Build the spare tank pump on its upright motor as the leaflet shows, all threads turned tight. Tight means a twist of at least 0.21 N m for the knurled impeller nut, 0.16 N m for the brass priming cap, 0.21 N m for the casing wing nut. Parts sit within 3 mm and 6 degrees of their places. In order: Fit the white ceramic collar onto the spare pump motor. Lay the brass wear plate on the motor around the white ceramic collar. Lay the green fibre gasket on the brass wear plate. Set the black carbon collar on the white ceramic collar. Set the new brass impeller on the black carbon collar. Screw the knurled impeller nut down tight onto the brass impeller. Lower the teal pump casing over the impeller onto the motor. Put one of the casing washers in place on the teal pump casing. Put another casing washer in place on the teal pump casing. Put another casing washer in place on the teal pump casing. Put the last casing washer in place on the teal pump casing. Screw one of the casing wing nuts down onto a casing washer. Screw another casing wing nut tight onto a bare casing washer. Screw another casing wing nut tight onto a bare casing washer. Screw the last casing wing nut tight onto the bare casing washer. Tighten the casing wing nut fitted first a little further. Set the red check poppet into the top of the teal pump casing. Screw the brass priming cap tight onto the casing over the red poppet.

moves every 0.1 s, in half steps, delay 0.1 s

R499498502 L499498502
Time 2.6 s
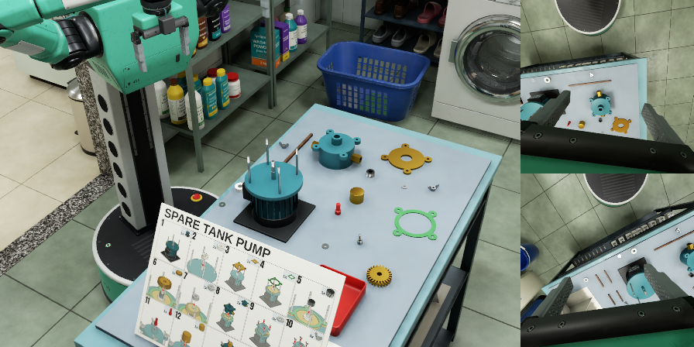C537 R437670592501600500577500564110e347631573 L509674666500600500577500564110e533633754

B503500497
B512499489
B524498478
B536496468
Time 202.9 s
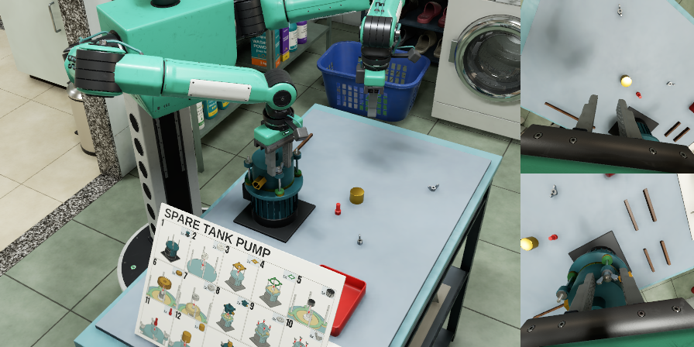C537 R503722550500600500431500427038e413646538 L562713594500600500483500401030e582668685

R498498503500390500500
R497498501502390501500
R496498499502390501500e500526490
R497498501501390498500
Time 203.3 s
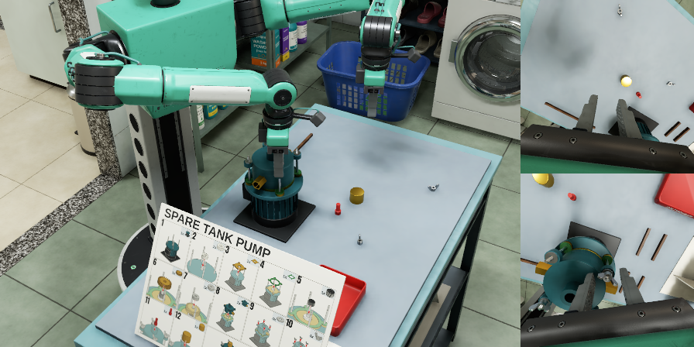C537 R503722551499600499504499400038e412652536 L562713594500600500483500401030e582668685

R497498501501388498500
R497498501500388500500
R497500501500390500500e505522493
R499500502502390501500
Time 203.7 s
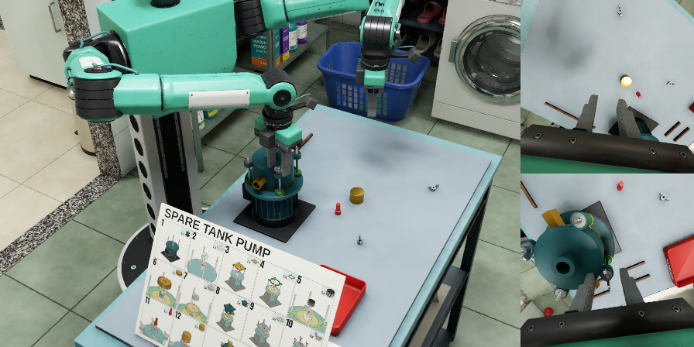C537 R503722550500600499575499434038e411657533 L562713594500600500483500401030e582668685

R499498502503390499500
R497498501501390498500
R496498499500390500500e501518496
R496498502500390500500
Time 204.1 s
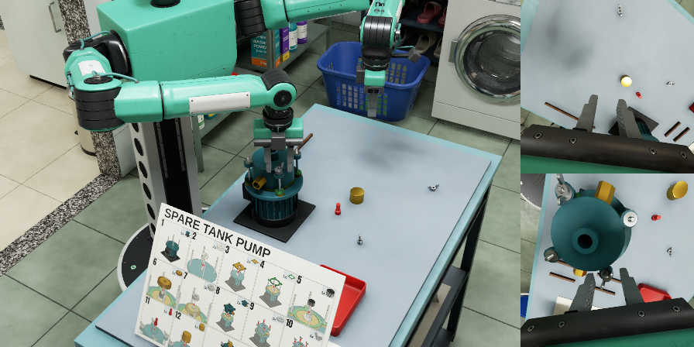C537 R503722550501600500600499508038e411661532 L562713594500600500483500401030e582668685

R498498503500388500500
R496500502500388500500
R497500501500390500500
R497498501502390501500e504516498
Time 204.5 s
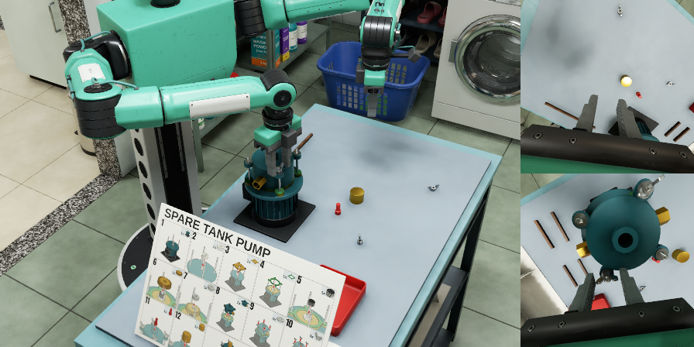C537 R503722551501600500571500570038e411665531 L562713594500600500483500401030e582668685

R497498501502396501500
R497498501500434500500
hold
R497498501500496500500
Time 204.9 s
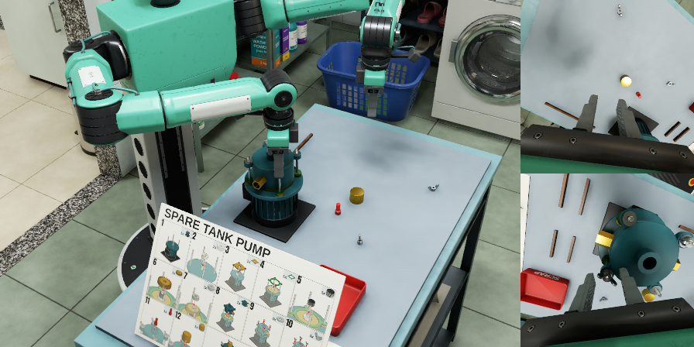C537 R503722551500600501501499600038e412668531 L562713594500600500483500401030e582668685

R496498502500500500469
hold
hold
hold
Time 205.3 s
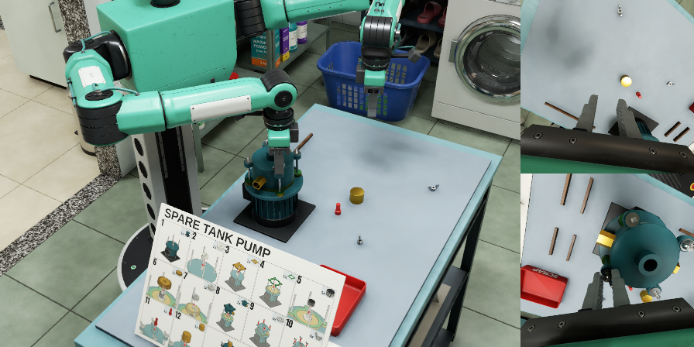C537 R503722551500600500499500600012e412668531 L562713594500600500483500401030e582668685

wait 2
R497498501501544498500
R497498501500588500500e501488503
R497498501498610499500
R497498501498610499500
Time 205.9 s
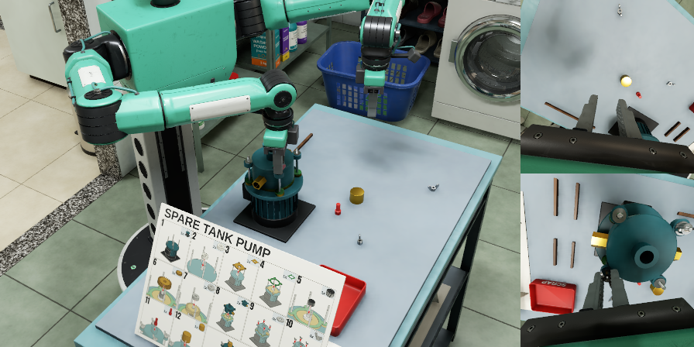C537 R503722551500600501530499596012e411667531 L562713594500600500483500401030e582668685

R497498501500610500500
R497498501500610500500e505482506
R497498501500612500500
R497498501498612499500
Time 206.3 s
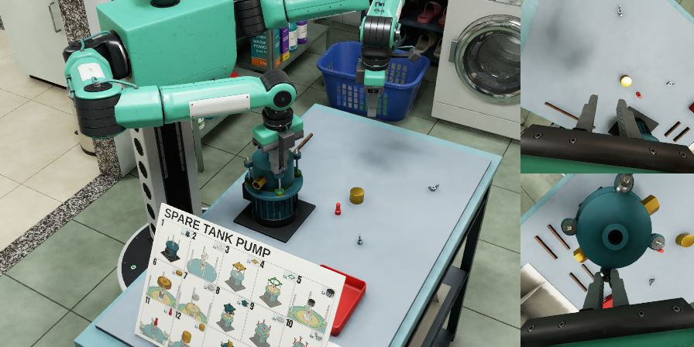C537 R503722551500600500589499545012e411663531 L562713594500600500483500401030e582668685

R497498501498610499500
R497498501500610500500e504478508
R497498501500612500500
R497498501499612502500
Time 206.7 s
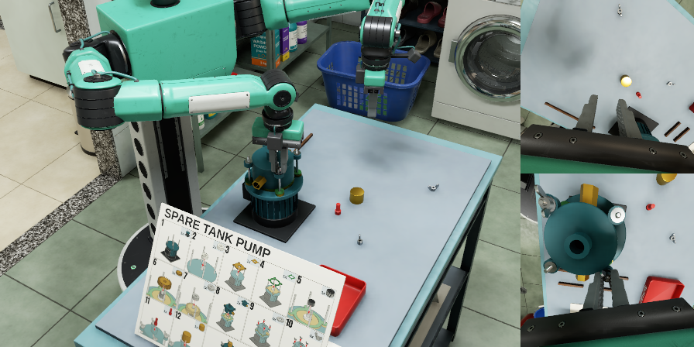C537 R503722551501600500595499467012e411659533 L562713594500600500483500401030e582668685

R497498501499610502500
R497498501497610501500e505476511
R497498501498612499500
R497498501498612499500
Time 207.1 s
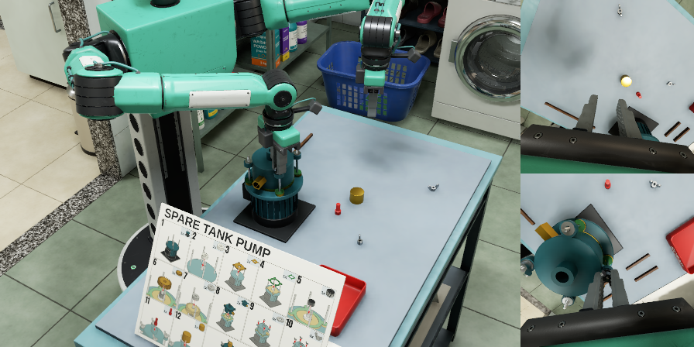C537 R503722551500600500542500409012e412654534 L562713594500600500483500401030e582668685

R496498499497610501500e506476512
R496498499497610501500
R497498501499610502500
R497498501500612500500e509474516
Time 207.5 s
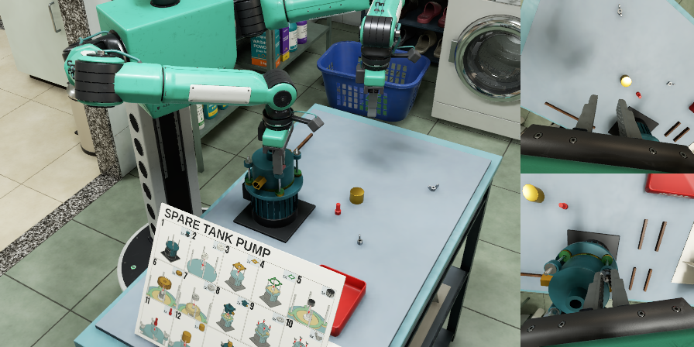C537 R503722551500600500464499407012e413649537 L562713594500600500483500401030e582667685

R497498501498612499500
R497498501497610501500
R496498499499610502500
R496498499499610502500e511470522
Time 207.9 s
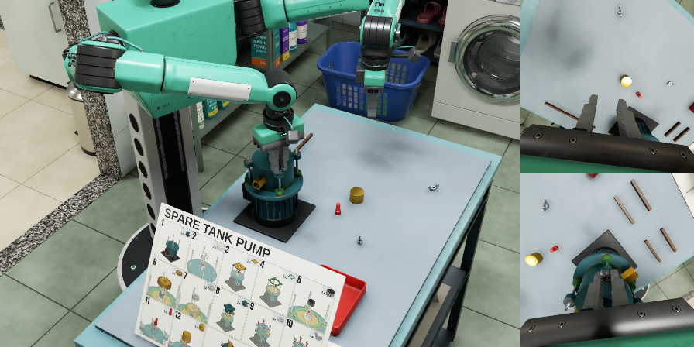C537 R503722551500600500408500461012e414643540 L562713594500600500483500401030e582668685

R496498499499610502500
R496498502497612501500
R496498502497612501500
R496498502499610502500
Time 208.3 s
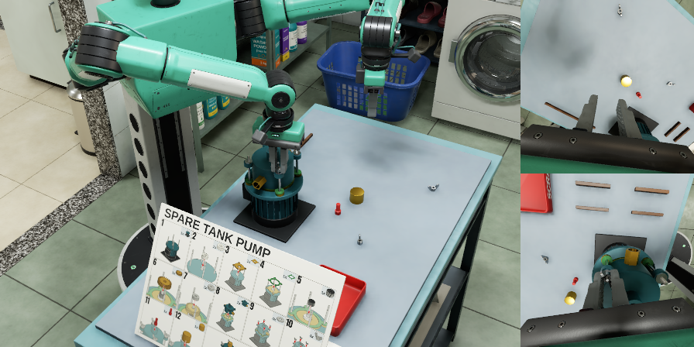C537 R503722551500600501408500540012e415636545 L562713594500600500483500401030e582668685

R496498502500610500500
R494498501500604500526
R496498499499566502500
R496498499499526502500e512492511
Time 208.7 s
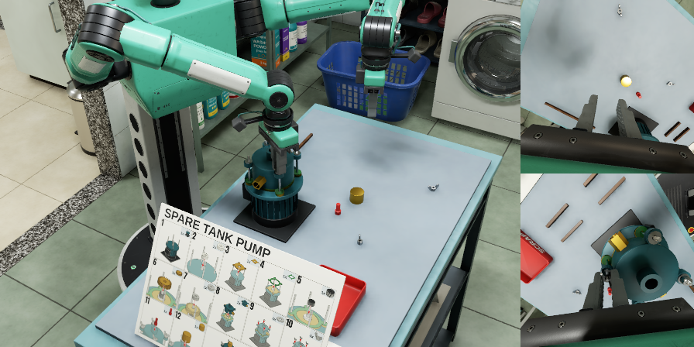C537 R503722551501600501463499593012e417629551 L562713594500600500483500401030e582668685

R496498499500504500500
hold
hold
hold
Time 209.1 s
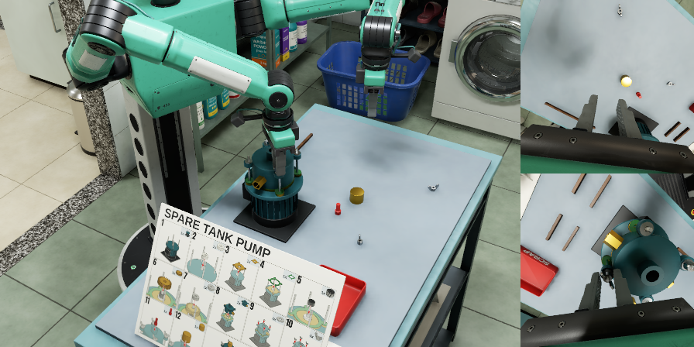C537 R503722550500600501474499597031e418628552 L562713594500600500483500401030e582667685

R498498503
R498498503500492500500
R496498502500456500500
R497498501500414500500
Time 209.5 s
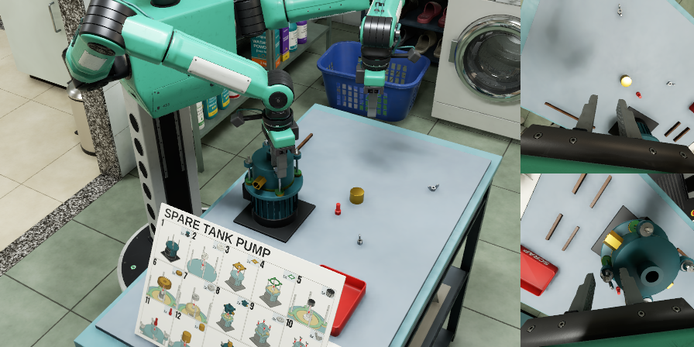C537 R503722551500600501472499596038e418628552 L562713594500600500483500401030e582667685

R497500498500394500500
R497498498501390498500
R497498501503390499500
R496498502500390500500
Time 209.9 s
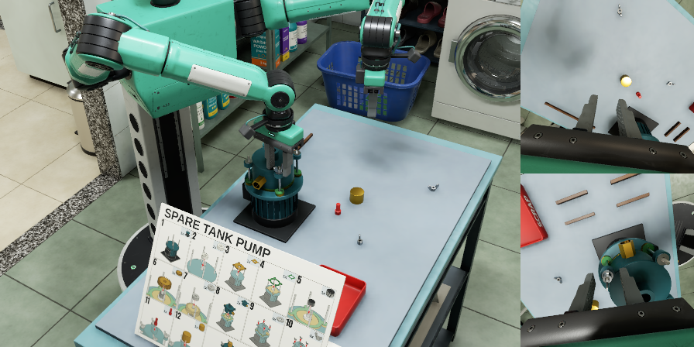C537 R503722550500600501417499556038e415634546 L562713594500600500483500401030e582667685

R498500503500390500500
R497498501500390500500e498532482
R497498501501390498500
R497498501501388498500
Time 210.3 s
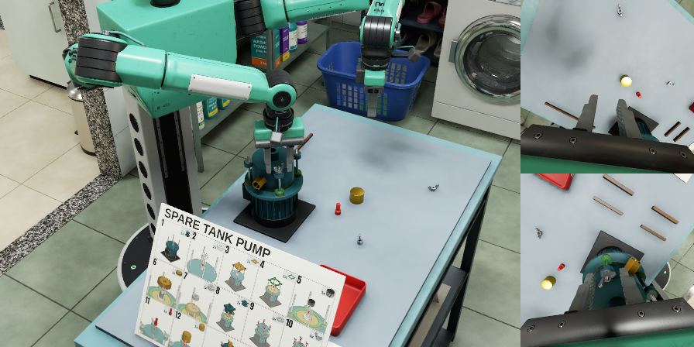C537 R503722551499600500402499480038e414642541 L562713594500600500483500401030e582667685

R497498501500388500500
R497500501500390500500
R497500501500390500500e501528488
R497498501500390500500
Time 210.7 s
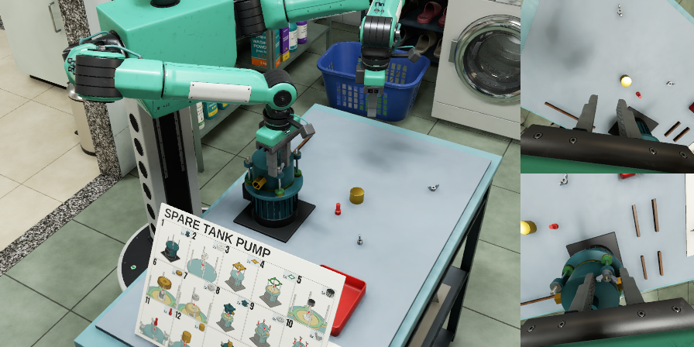C537 R503722551499600499439499421038e413648537 L562713594500600500483500401030e582667685

R497498501503390499500
R497498501503390499500
R497498501501390498500e500524490
R496498502500388500500
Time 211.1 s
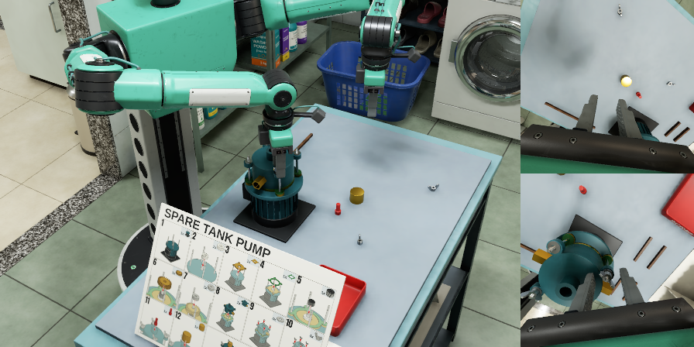C537 R503722550500600500524500403038e412654535 L562713594500600500483500401030e582668685

R496498502500388500500
R497500501500390500500
R498498499500390500500
R497498501502390501500e505520496
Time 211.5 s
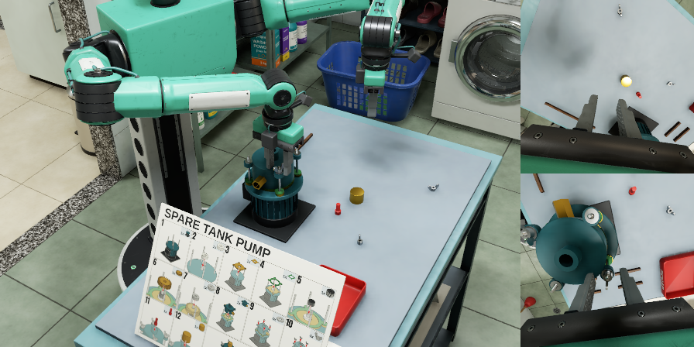C537 R503722551500600499587499450038e411658533 L562713594500600500483500401030e582667685

R497498501502390501500
R496498502501390498500
R496500502501390498500
R497498501500388500500e502518497
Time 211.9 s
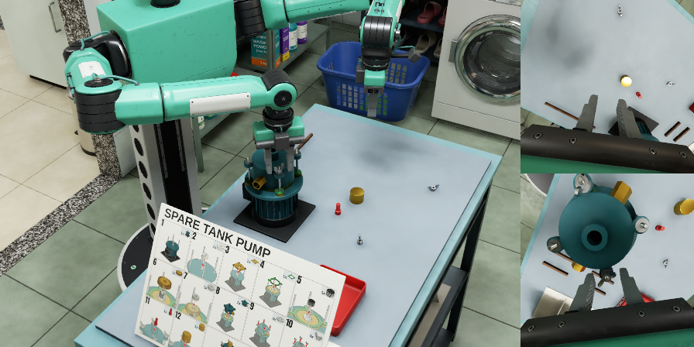C537 R503722551500600500596500527038e411663532 L562713594500600500483500401030e582668685

R497500501500388500500
R499498502500390500500
R496498502500390500500
R497498501500396500500e506512499
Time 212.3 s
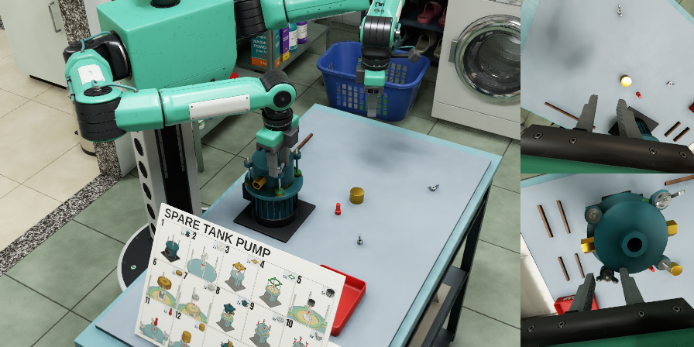C537 R503722551501600500547500588038e411666531 L562713594500600500483500401030e582668685

R497498501500434500500
R497498501500474500500
hold
R497498501500500500469
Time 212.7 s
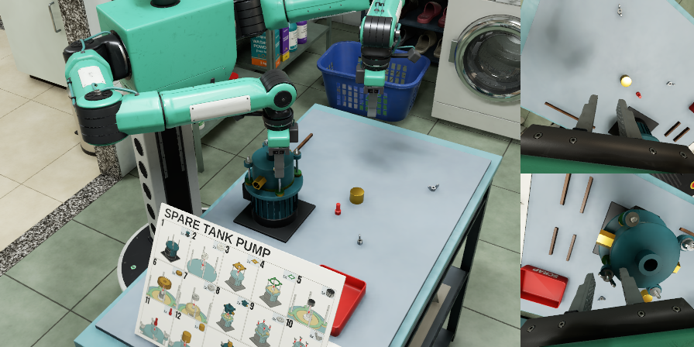C537 R503722551500600500499500600038e411668530 L562713594500600500483500401030e582668685

hold
hold
hold
hold
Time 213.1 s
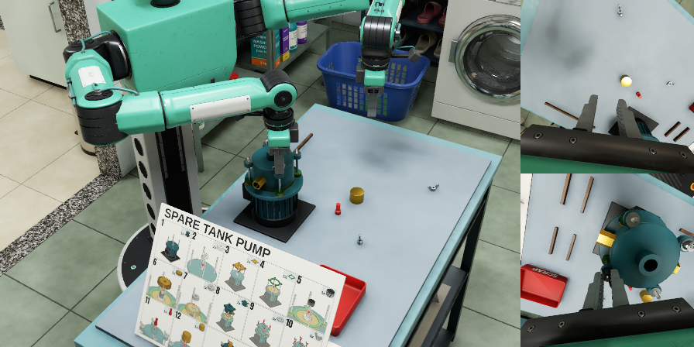C537 R503722551500600500499500600012e412668531 L562713594500600500483500401030e582668685

hold
R496498502500546500500
R497498501500590500500
R497498501500608500500
R497498501500608500500e502486504
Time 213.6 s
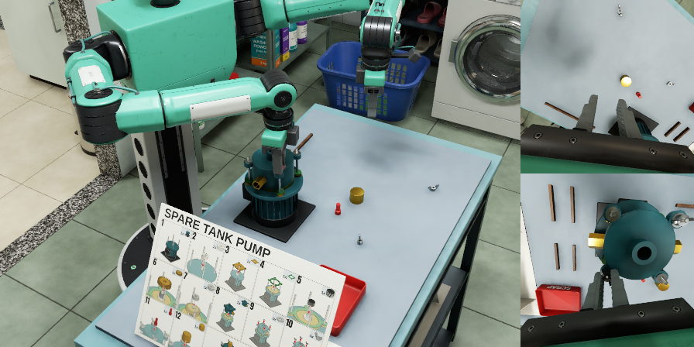C537 R503722551500600500539499592012e411667531 L562713594500600500483500401030e582668685

R497498501500610500500
R496500502498610499500
R497500501498610499500e501480506
R497500501500610500500
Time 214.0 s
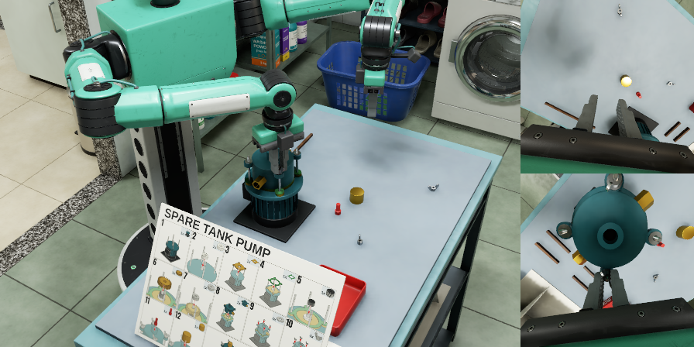C537 R503722550501600500593499537012e411664531 L562713594500600500483500401030e582668685

R497500501500610500500
R497500501500610500500
R497500501500610500500e504480508
R497500501500610500500
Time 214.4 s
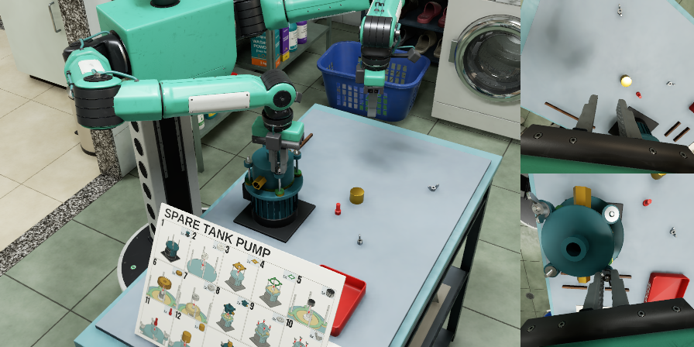C537 R503722550501600500595499469012e411660532 L562713594500600500483500401030e582668685

R497500501499610502500
R497498501499610502500
R497500501497610501500
R497500501498610499500e505474511
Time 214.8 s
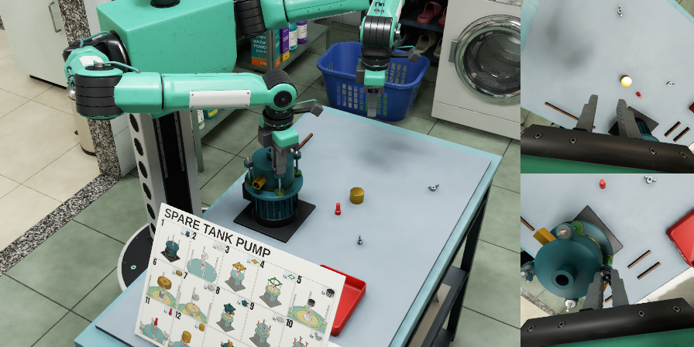C537 R503722551499600500535500406012e412655534 L562713594500600500483500401030e582668685

R497500501498610499500
R497500501498610499500
R497500501499610502500
R497498501499610502500
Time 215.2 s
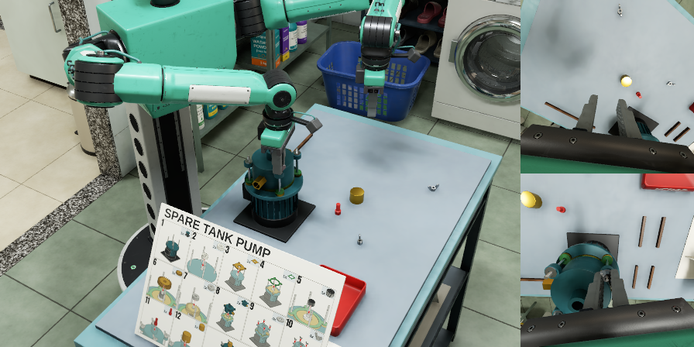C537 R503722551500600500457500410012e412650536 L562713594500600500483500401030e582667685

R497498501497610501500e508472517 L497498501
R497500501497610501500
R497500501497610501500
R496500499498610499500e511470520
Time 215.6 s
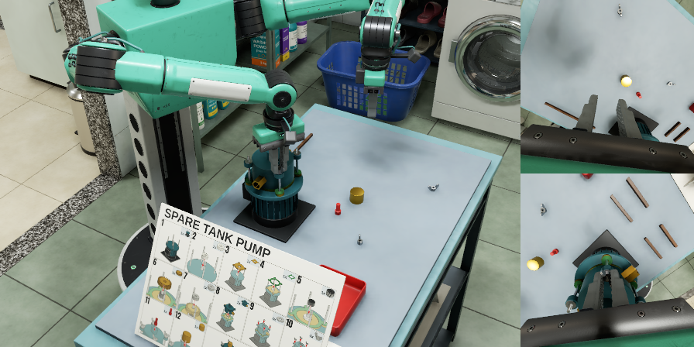C537 R503722551499600500409499458012e413644540 L562713594500600500483500401030e582668685

R496500499500610500500
R496498499499610502500
R496500499499610502500
R496500499499610502500
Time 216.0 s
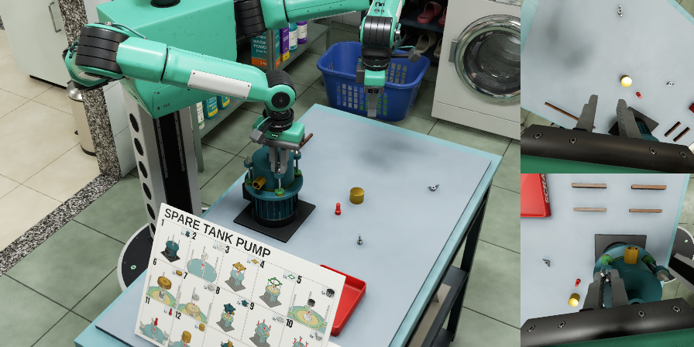C537 R503722551500600501411499545012e415637544 L562713594500600500483500401030e582668685

R496500499499610502500
R496500499499602502526e519468532
R496498499499566502500
hold
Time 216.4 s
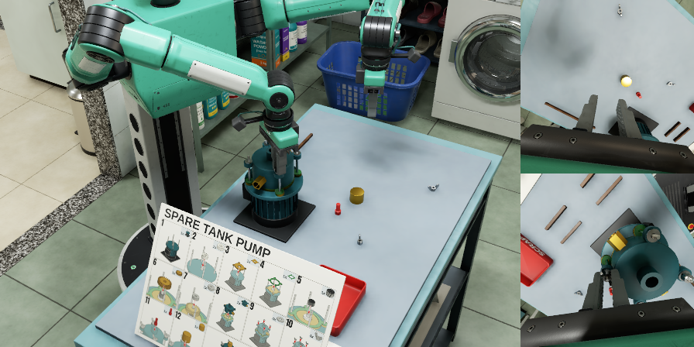C537 R503722551500600501465499594024e417630550 L562713594500600500483500401030e582668685

R497498501
R496498502498492499500
R496498502500454500500
R497498501500414500500
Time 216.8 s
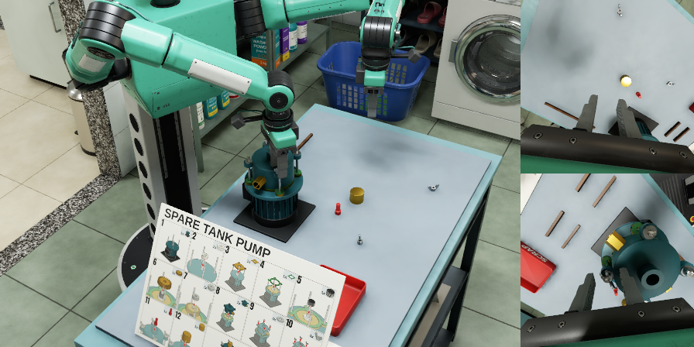C537 R503722551500600500464500593038e417629551 L562713594500600500483500401030e582668685

R497500501501392498500
R497498501501388498500
R497498501500388500500
R497498501500388500500
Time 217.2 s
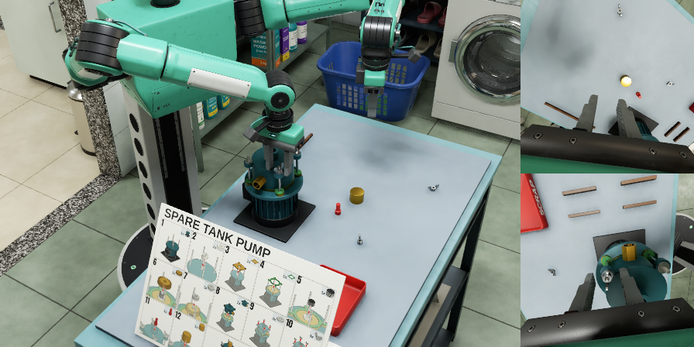C537 R503722550500600501409500542038e415636545 L562713594500600500483500401030e582668685

R497498501500388500500
R497498501500388500500
R497500501500388500500e500532483
R497500501503388499500
